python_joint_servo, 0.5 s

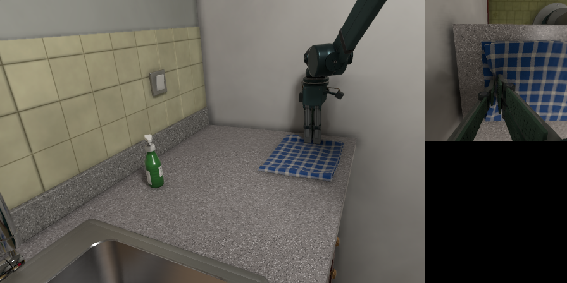R joints 33 37 131 0 90 -59, 760 -477 27, 0 0 -100, -44 90 0, 7. Torso joints 179. Camera 89 419 454, 78 -50 -36, -56 -82 -8
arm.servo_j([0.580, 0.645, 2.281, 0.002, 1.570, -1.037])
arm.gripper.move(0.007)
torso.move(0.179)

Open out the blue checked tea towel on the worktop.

arm.servo_j([0.572, 0.602, 2.253, 0.002, 1.568, -1.030])
arm.gripper.move(0.000)
